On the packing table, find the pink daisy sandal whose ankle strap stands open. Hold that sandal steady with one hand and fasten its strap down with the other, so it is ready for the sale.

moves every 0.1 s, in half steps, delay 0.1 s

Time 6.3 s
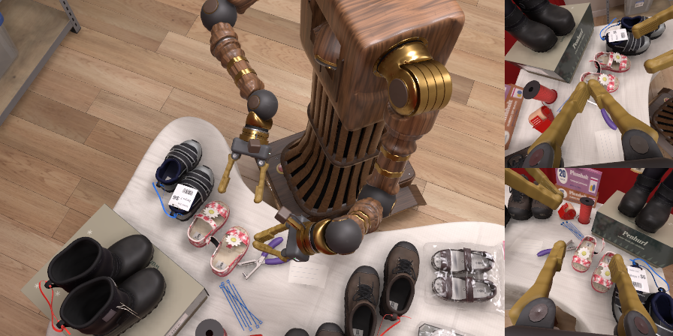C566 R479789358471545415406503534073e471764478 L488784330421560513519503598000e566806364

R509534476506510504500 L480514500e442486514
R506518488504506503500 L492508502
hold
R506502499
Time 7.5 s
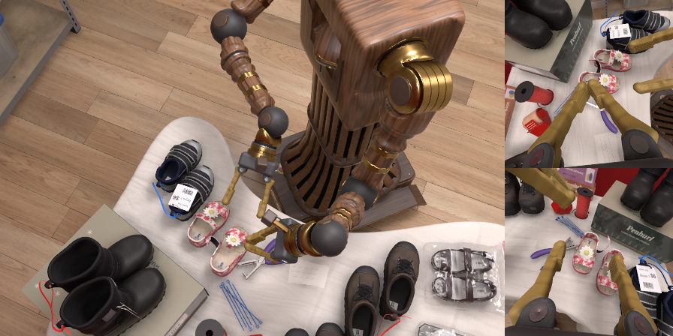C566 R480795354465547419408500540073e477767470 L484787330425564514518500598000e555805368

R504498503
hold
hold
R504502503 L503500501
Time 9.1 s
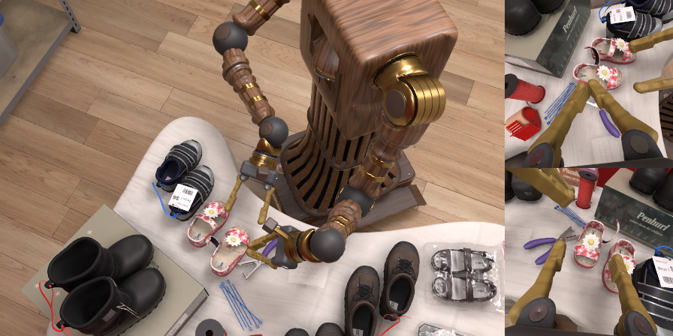C566 R480807354465547419408500540073e477779470 L484799330425564514518501598000e555817368

E479500
hold
hold
hold
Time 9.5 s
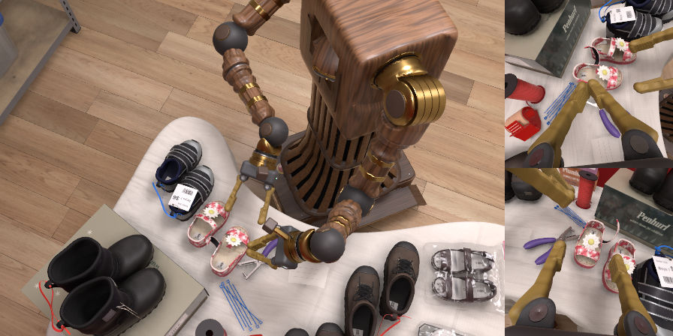C566 R480807354465547419408500540073e477779470 L484799330425564514518500598000e555817368

hold
hold
R504502502500500500497 L501498502
R503512501 L489494504500502500500e473488501
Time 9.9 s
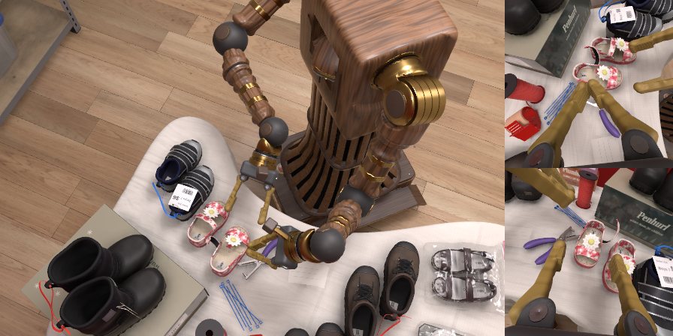C566 R480807354465547419408500540073e477779470 L484799330425564514518500598000e555817368

R504528500502502499500 L473490509500504500500e448482509
R502550496503504498500 L440482516500508500500e405466527
R500568491505504497500 L410476524500512500500e373450540
R494572481507504496500 L387474532500514500500e362436549
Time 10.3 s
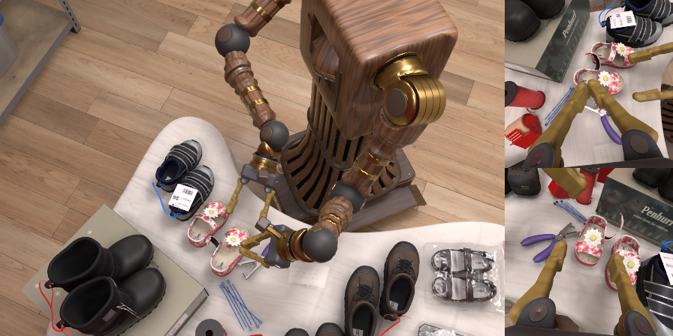C566 R481812354464548420409500541070e478781470 L479798331425564516521500598000e549816370

R486570471507504496500 L379480539500516500500e375430551
R480552465508504498500 L381496545500516500500e398436551
R479534463506504499500 L389514547500516500500e424448545
R481516471 L416536543500514500500e455470537
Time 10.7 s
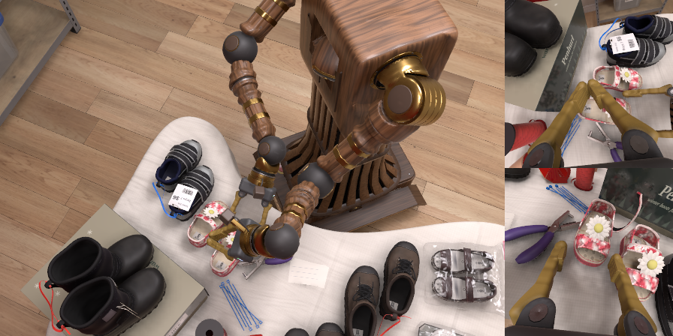C566 R478823349463552423410500543070e483784465 L460796337427564523529500596000e529806378

R486506480502502499500 L447552532500510500500e476486530
L479552519500506500500e490496522
L494540510498504501500e493498516
L503522505e494496506
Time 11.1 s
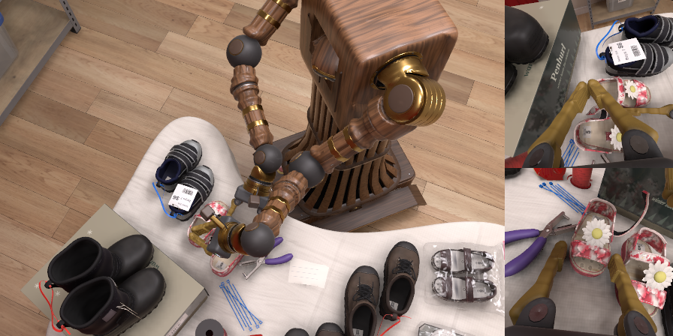C566 R475824345463553424410500544070e485783461 L450803342429564527535499594000e524803385

L504510502
L504502502500500500500
R504498502500500500484 L503500501
hold
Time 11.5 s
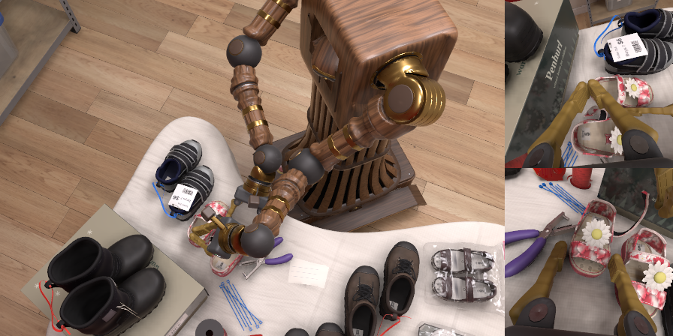C566 R475824345463553424410500544070e486783461 L451805342429564527536500593000e524804387

hold
hold
hold
hold
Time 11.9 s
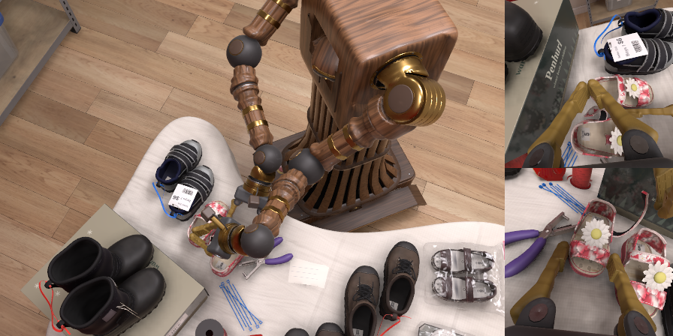C566 R475824345463553424410500544064e486783461 L450805342429565528536500593000e524804387

L527496487
L551496476501502502500
L568496466
L569498468
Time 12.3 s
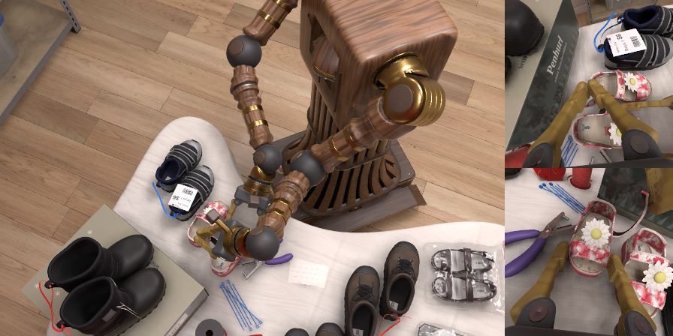C566 R475824345463553424410500544064e486783461 L455805340429564528536500593000e525804386

L566508470
L560518473
L556528477
L551532480
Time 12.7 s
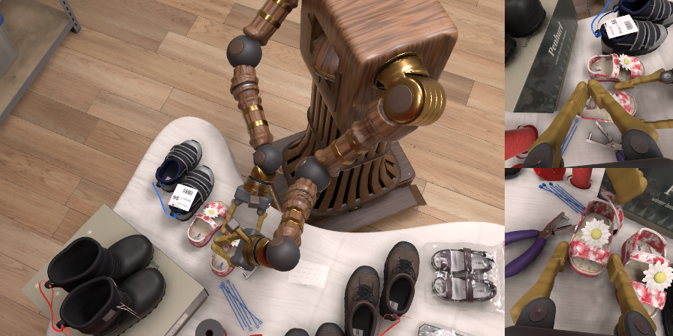C566 R475824345463553424410500544064e486783461 L465806335428564528537500593000e528806383

L542534485
L532532491
L520526495
L511518499
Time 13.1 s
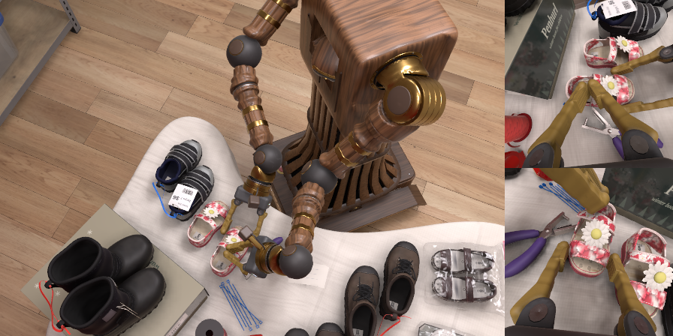C566 R475824345463553424410500544064e486783461 L471811333428564529537500593000e532809382

L505514502
L504510502
L504510502
hold
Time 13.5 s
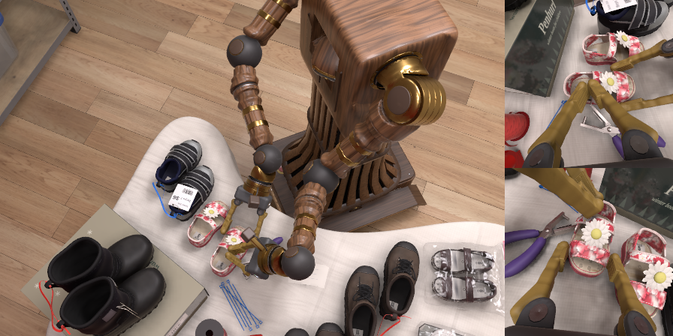C566 R475824345463553424410500544064e486783461 L471813333428563528537500593000e533810382

hold
L505500502
L512488500e500496484
L522468494e516502463
